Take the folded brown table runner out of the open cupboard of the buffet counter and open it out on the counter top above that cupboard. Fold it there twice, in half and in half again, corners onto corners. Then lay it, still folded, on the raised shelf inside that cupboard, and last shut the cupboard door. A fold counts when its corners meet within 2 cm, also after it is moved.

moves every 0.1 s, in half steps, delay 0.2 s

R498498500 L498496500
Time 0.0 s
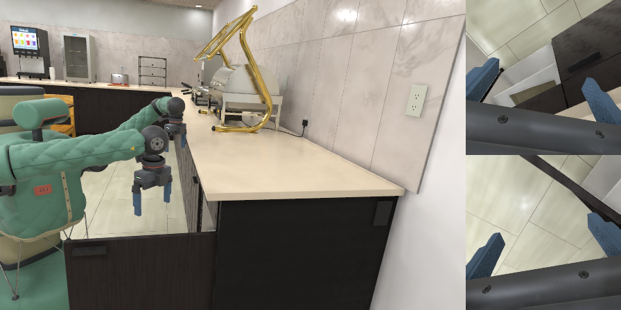C516 R445609453500600500552500585110e332573400 L433601598500600500552500586110e381564712

L498498500
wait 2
Re508500501 Le508492497
hold
Re508496499 Le510490497
Re508496499 Le510490499
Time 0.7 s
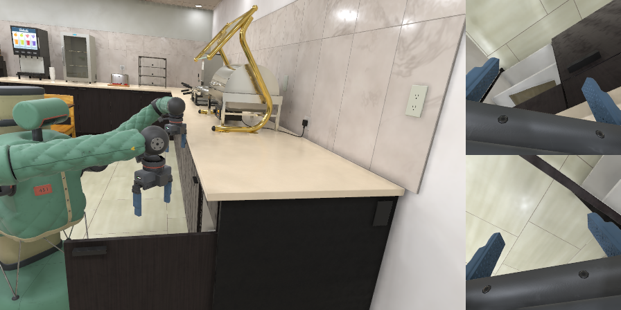C516 R445609453500600500552500585110e332572400 L433601598500600500552500586110e382564712

Re508494497 Le512486499
Re508496497 Le512488499
Re508492497 Le512486499
Re508492497 Le512486499
Re508490497 Le512484499
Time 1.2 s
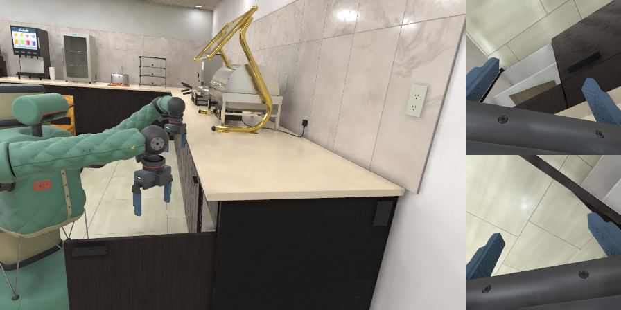C516 R445609453500600500552500585110e332569399 L433601598500600500552500586110e383561713

Re508490497 L496498500e512484499
Re510488497 Le514482499
R496500500e510486497 Le514482499
Re510486497 Le514482499
Re510486497 Le514482499
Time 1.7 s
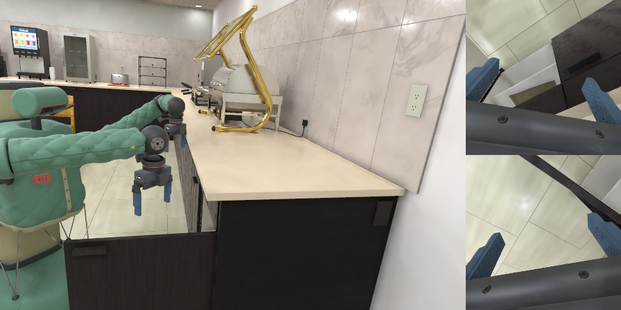C516 R445609453500600500552500585110e332565397 L433601598500600500552500586110e385558715

Re510484497 Le514480499
Re510484497 Le516480499
Re512484497 Le516480499
Re512484497 Le516478499
R498498498e510482497 Le514476499
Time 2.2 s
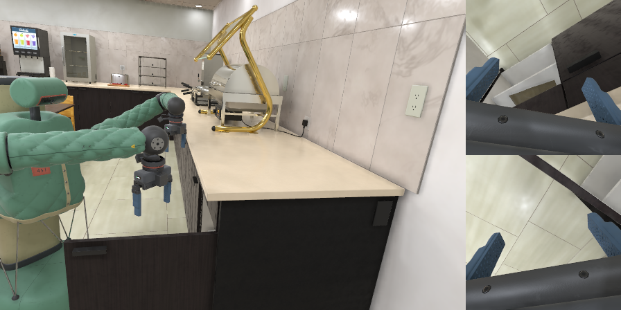C516 R445610453500600500552500585110e332559396 L432602598500600500552500586110e388554716

Re510482499 Le514478499
Re512484499 Le514478499
Re512484499 Le514476499
Re512484499 Le514478499
Re512484499 Le514478497
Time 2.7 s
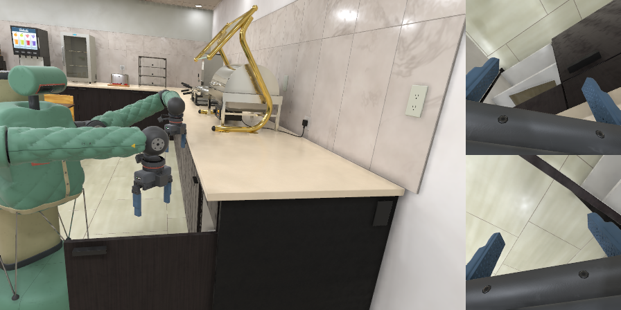C516 R445610453500600500552500585110e333552394 L433601598500600500552500586110e390549717

Re512482501 Le514476497
Re512484501 Le514478497
Re512484501 Le514478497
Re512484501 Le514478497
Re512482501 Le514478497
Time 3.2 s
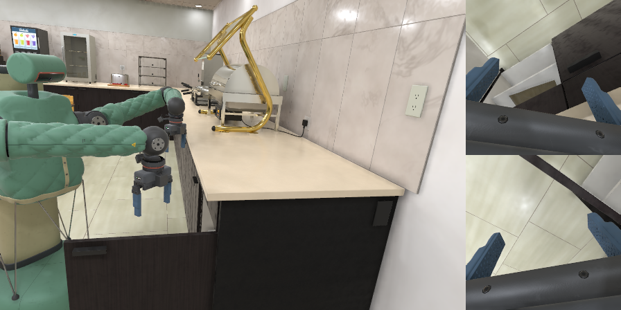C516 R445610453500600500552500585110e334546393 L433602598500600500552500586110e392543718

Re512482503 Le514478497
Re512484503 Le514480497
Re512486503 Le514480497
Re512484503 Le514482497
Re512486503 Le514486497
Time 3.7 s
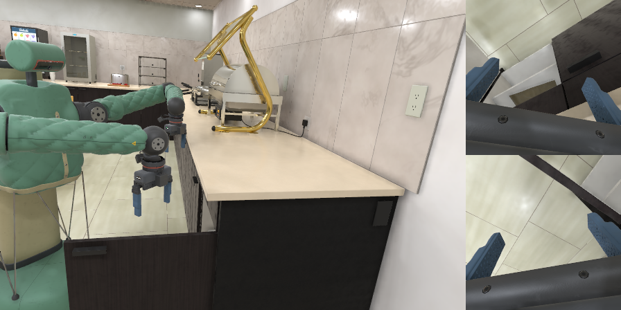C516 R445610453500600500552500585110e335540392 L433602598500600500552500586110e394536718

Re512486503 Le514488497
R498496500e512486503 Le516490497
Re512484505 Le516490497
Re512484505 Le516494497
Re512486505 Le514498499
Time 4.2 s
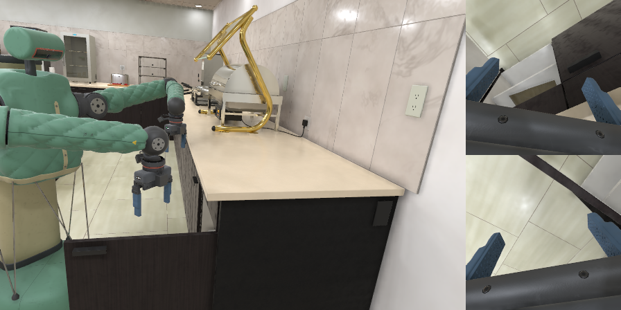C516 R445610453500600500552500585110e336534392 L433602598500600500552500586110e396528718

Re512486505 Le514502499
Re512488505 Le514506499
Re510490505 L496494502e512512499
R496496500e510492505 Le510516499
Re510496505 Le508518499
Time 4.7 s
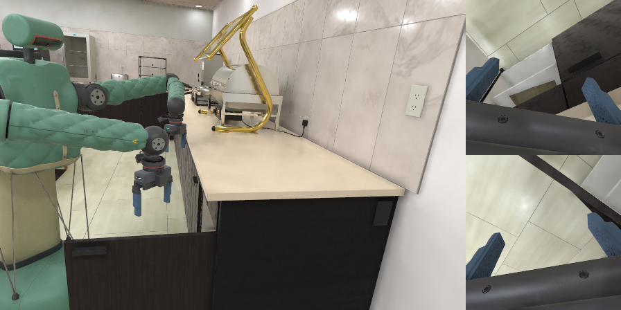C516 R445610453500600500552500585110e337529392 L433601598500600500552500586110e398523717

Re510496505 Le508520499
R498496498e510498505 Le508522499
Re510496505 Le508522499
hold
Re511500507 Le506528500
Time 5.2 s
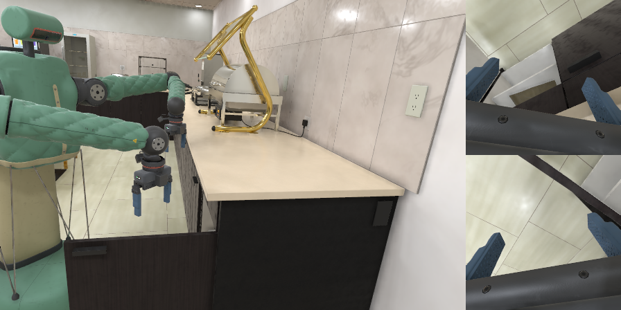C516 R445610453500600500552500585110e337526392 L433601598500600500552500586110e399521717

Re511502507 Le506528500
R498492500
hold
hold
hold
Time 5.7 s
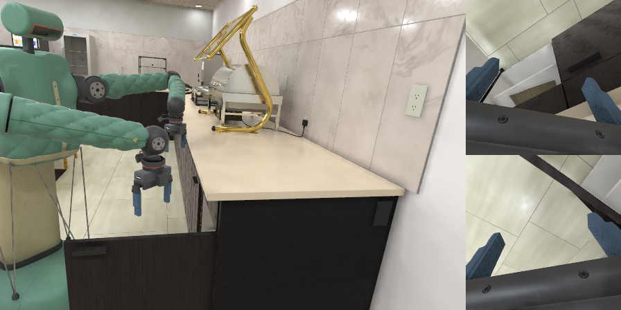C516 R445609453500600500552500585110e337525392 L433602598500600500552500586110e399521717

L496504498502508498483
L496516494502516496466
R498498500 L495532490504526494500
L495542488503536492475e503670490
L493560483505546490500e503658482
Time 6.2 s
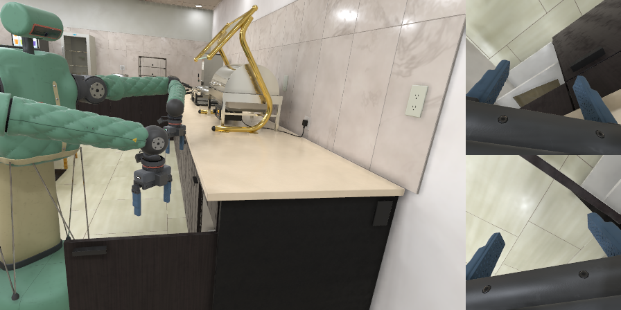C516 R445609453500600500552500585110e337525392 L433605596503600501561497579076e400537717

L494568474507556485483
L491580467509564485500
L493582466509566483492
L495580466507566483500
L496578468509564485500
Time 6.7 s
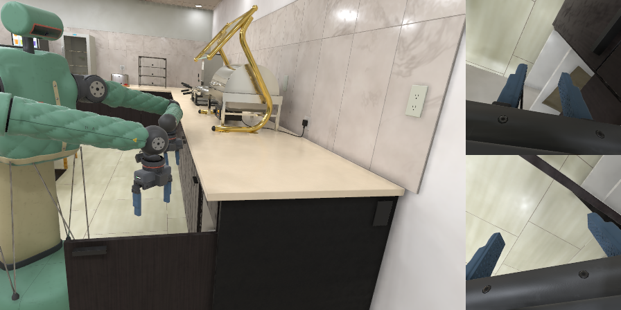C516 R445609453500600500552500585110e337525392 L431628588517598502594483531034e400570712

L497578464511562485500
L505580456513564485500
L512580449519564485500
L518580444523562484500
L520578442523560486500
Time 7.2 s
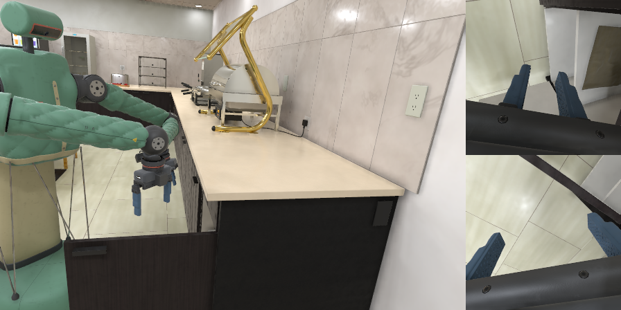C516 R445609453500600500552500585110e337525392 L433648578530595501593471476034e401590702

L523580438523562484500
L523578438523560484500
L523580436525560484500
L523574440523556484500
L520562450519548487500
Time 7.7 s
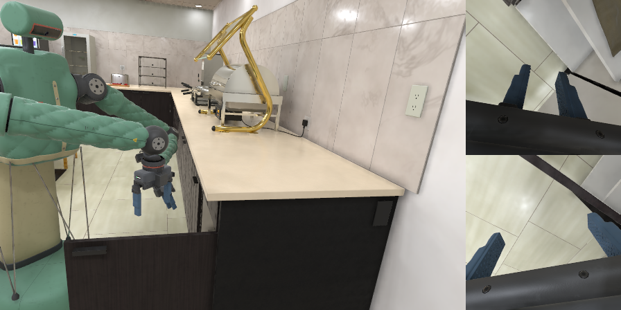C516 R445609453500600500552500585110e337525392 L439671561544590501559472424034e405608685

L513546463515538491500
L508528475510526493500
L505514486506514496500
L500504494
hold
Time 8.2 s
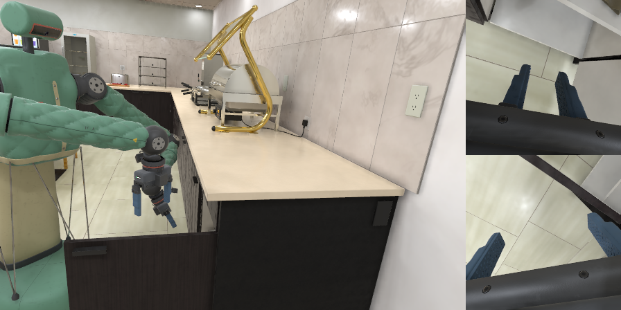C516 R445609453500600500552500585110e337525392 L443683552551586498531479407034e407613677

hold
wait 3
L498494500
hold
L498494500
hold
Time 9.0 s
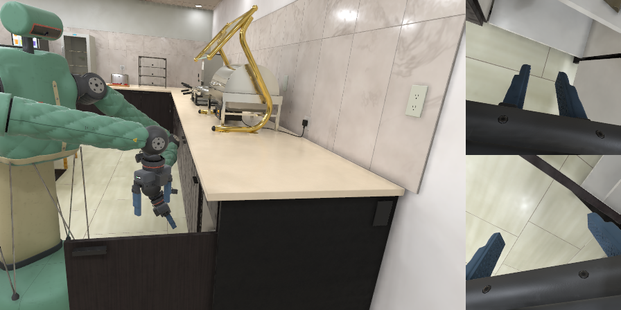C516 R445609453500600500552500585110e337525392 L443683552551586498531479407034e407613677

hold
hold
Le480524498
Le460542497
Le454548498
Le454548496
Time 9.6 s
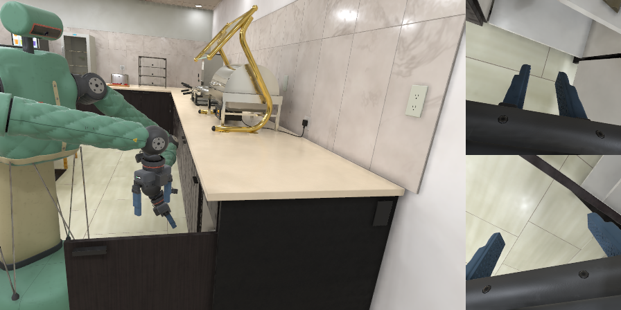C516 R445609453500600500552500585110e338525392 L443683552551586497531479407034e403617677

Le449552492
Le447550490
Le447550488
Le445550484
Le442552480
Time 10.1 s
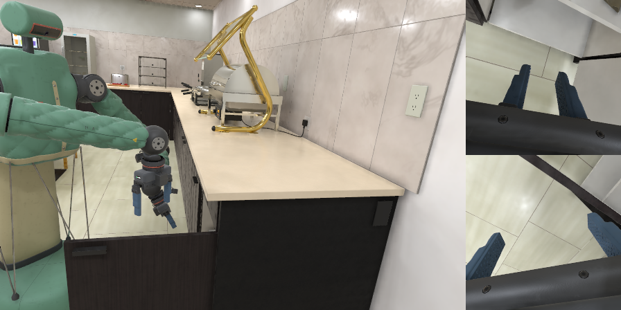C516 R445609453500600500552500585110e338525392 L443683552550586497531479407034e389629677

Le442550478
Le440552475
Le438550471
Le437548467
Le437548465
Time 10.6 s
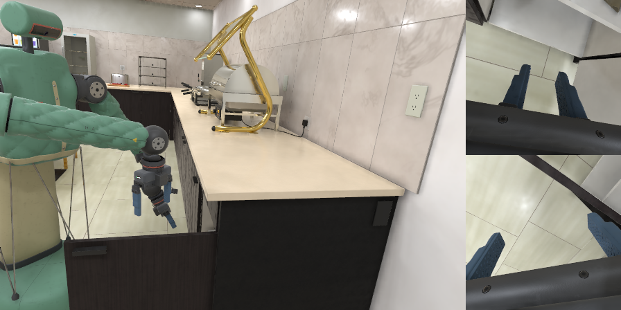C516 R445609453500600500552500585110e338525392 L443683552550586497531479407034e372642672

Le435548459
Le434546455
Le434544451
Le436542449
Le436538445
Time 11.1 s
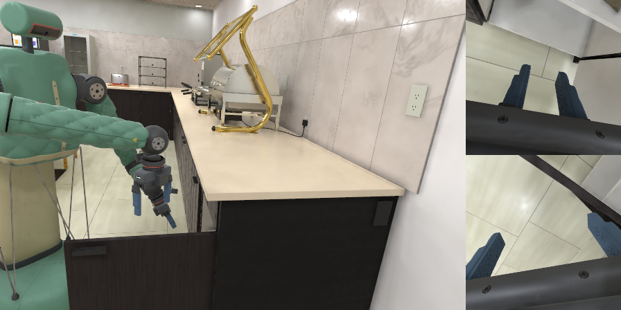C516 R445609453500600500552500585110e338525392 L443683552550586497531479407034e354654662

Le435536441
Le435534437
Le437532435
Le438528431
Le442524428
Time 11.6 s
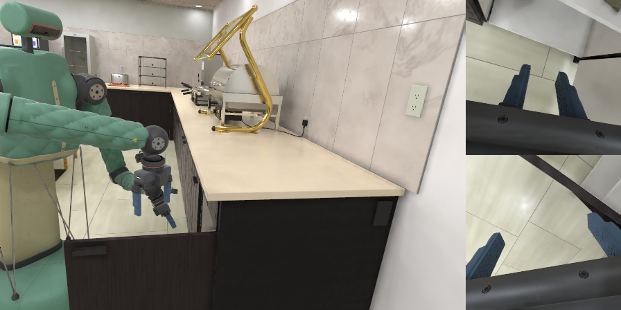C516 R445609453500600500552500585110e338525392 L443683552551586497531479407034e336663647

Le444522426
Le444520422
Le448516420
Le450512418
Le456508421
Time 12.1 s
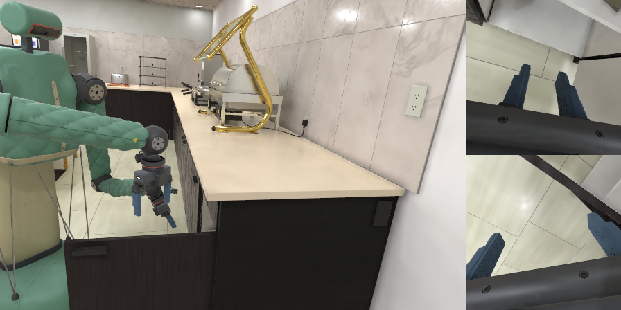C516 R445609453500600500552500585110e338525393 L443683552550586497531479407034e319669628

L498498502e474504448
hold
hold
L504500504504506498500
L510502505508514495500
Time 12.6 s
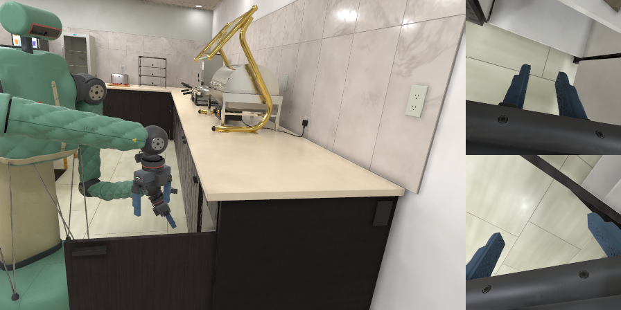C516 R445609453500600500552500585110e338525393 L443683552551586498531479407034e312670618

L519504511515524491500
L527506514521530486500e541492561
L539512515523528482500e544492555
L551518514523518480500
L565524513519498481500
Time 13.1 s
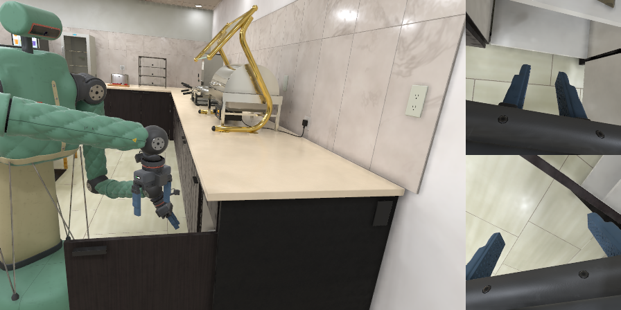C516 R445609453500600500552500585110e338525392 L451686555560580500507495400034e320668631

L573526508513480481500
L579528506506466479500e532512419
L581530508504458480500e533510403
L577528514503462482500e541504413
L576524524503468484500
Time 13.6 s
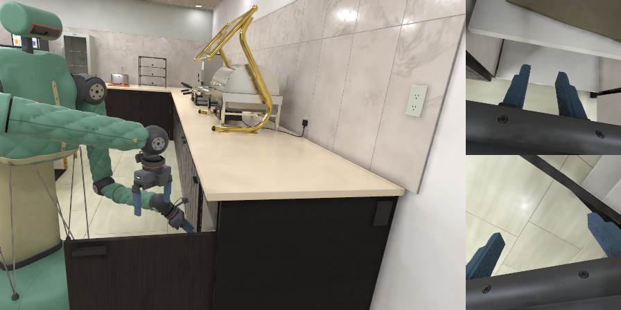C516 R445609453500600500552500585110e338525393 L472694557570567523531501405034e329670620

L573520541501476490500
L568516551502486494500
L569512563
L567512567e552492522
L568510571e552490522
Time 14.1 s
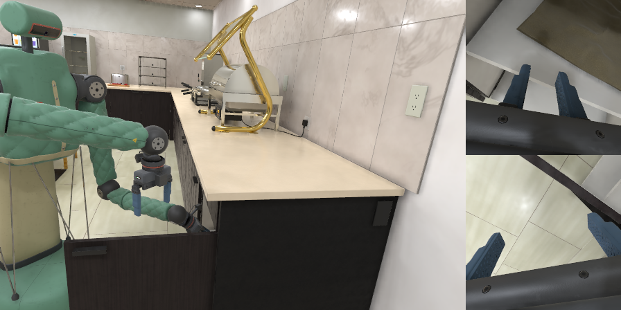C516 R445609453500600500552500585110e338525392 L489700568570562535544500410034e342669614

L563510567e550488522
L557508562
L550506552
L535504535
L520500523
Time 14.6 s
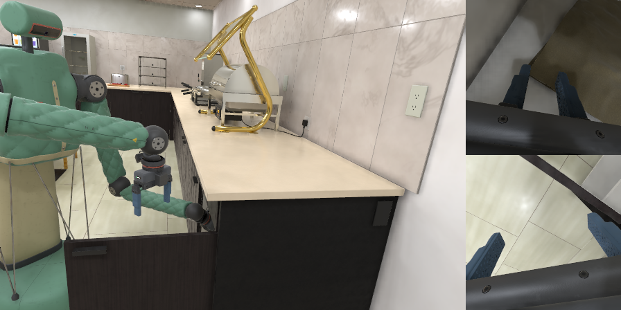C516 R445609453500600500552500585110e338525392 L507703586570562535544500410034e354666621

L507498510
hold
L500494500
hold
hold
hold
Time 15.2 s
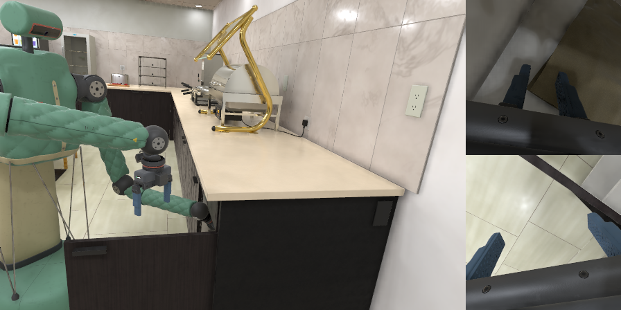C516 R445609453500600500552500585110e338525392 L509703589570562535544500410034e356665623

L498496498
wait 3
L508506501498500500506
L516516503
L518522503498500498500
L516524503
L510522503
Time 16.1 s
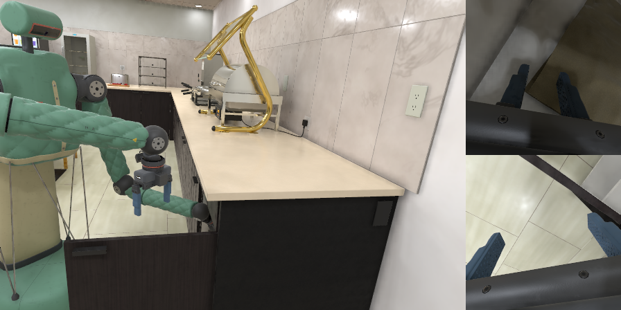C516 R445609453500600500552500585110e338525392 L512706589570562534544499410040e358664622

L502514502
L498508500
L498504500
hold
hold
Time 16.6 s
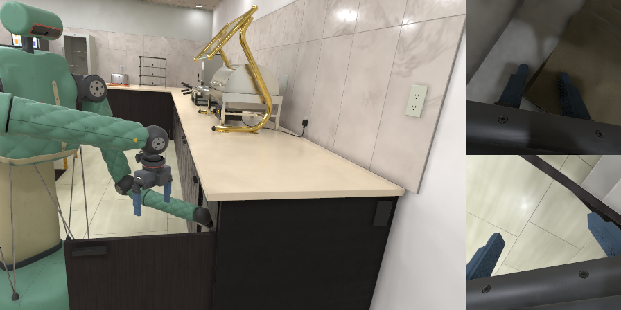C516 R445609453500600500552500585110e338525392 L514712589571562534544498410040e359664622

L498500500496498498500e501502486
L498500500492498497496
L498500500490500495500
L498500500490500495487
L500502498492500497500
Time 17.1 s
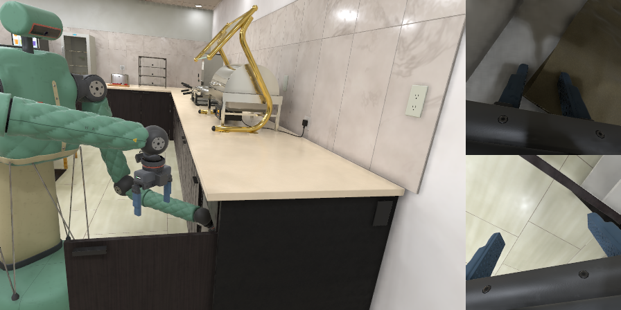C516 R445609453500600500552500585110e338525392 L513712589572562531545493411037e358665621

L502502496494500498490
L503502492
L505502490498502500491
L505502488
L503502490500500500495
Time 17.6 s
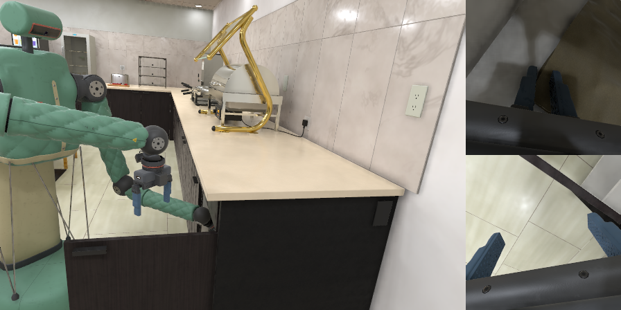C516 R445609453500600500552500585110e338525392 L514712588573562529545489411009e358665621

L505500488500500500495
L503502490
L503502492
L502502494
L500498496
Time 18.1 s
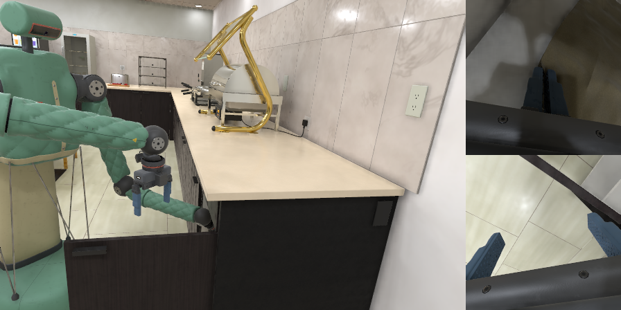C516 R445609453500600500552500585110e338525392 L515711586573561529544489411005e359665619

L500492496
L501480490498500500490
L503464482
L504454468
L503454458e517498463
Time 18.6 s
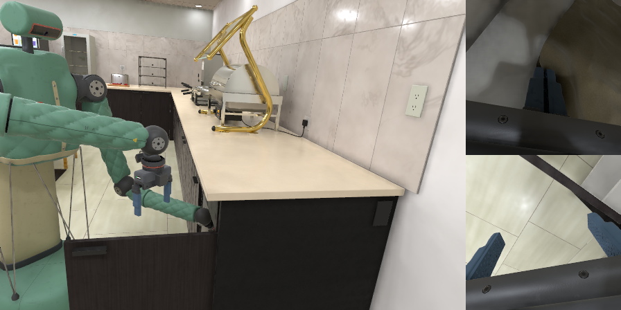C516 R445609453500600500552500585110e338525392 L516709584573562528544488411002e360664618

L503460458
L504470468
L501482482
hold
hold
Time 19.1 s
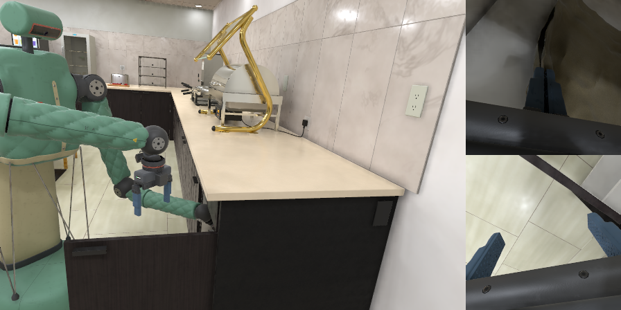C516 R445609453500600500552500585110e338525392 L517700574573562528544488411002e362664612

hold
hold
L492496495502502500500
L479494490502504502500
L464492481500508502500
L452490474500512504500
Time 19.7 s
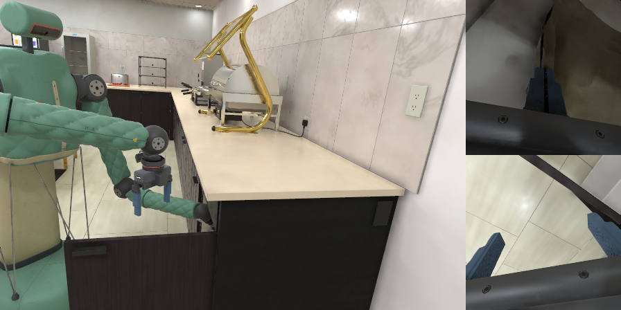C516 R445609453500600500552500585110e338525392 L515700573573562528543489410002e361665613

L437490467502514504500
L429490461502516506500e457510511
L427490460502518506500e457508511
L425488460502518506500e459506515
L423484462504518504500e459506519
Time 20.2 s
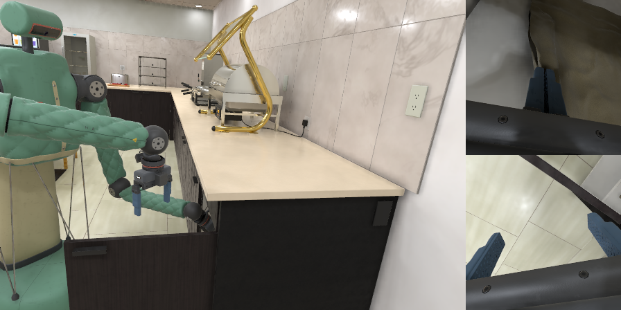C516 R445609453500600500552500585110e338525392 L498698564574565519531492405002e349667618

L419480458504518504500e460506521
L419474458502520504500e461504521
L419468458502520506500e463502521
L417468460502520506500e468500523
L417466458502520504500e470500522
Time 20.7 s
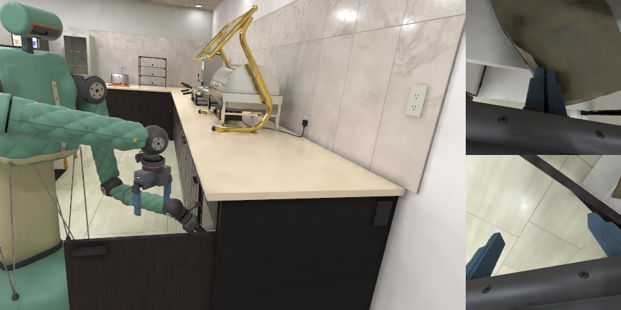C516 R445609453500600500552500585110e338525392 L476692553573568508514496401002e336669624

L419458460502520504500e473498518
L431450463502518504500e483498511
L441438466502516502500e494500504
L452426472502512502500e504500498
L462416475502510502500e513500491
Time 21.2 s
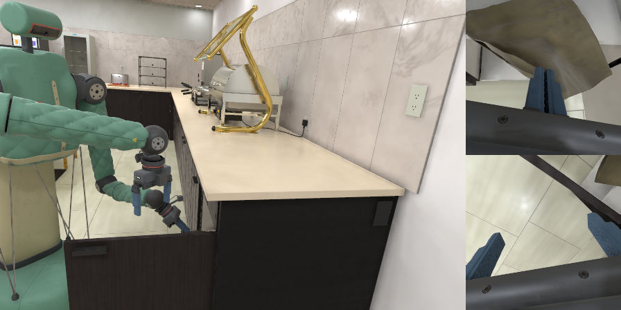C516 R445609453500600500552500585110e338525392 L456680542571570497497499400002e328668630

L468408476500508500500e521500484
L472418480500506500500e523502482
L479430484500506500500e523502480
L485446489500506500500e521502482
L489464493e515502487
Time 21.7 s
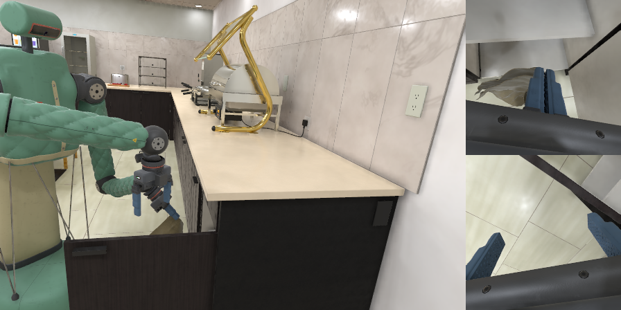C516 R445609453500600500552500585110e338525392 L448660537571570493490500400002e332668627

L494482496
hold
hold
hold
hold
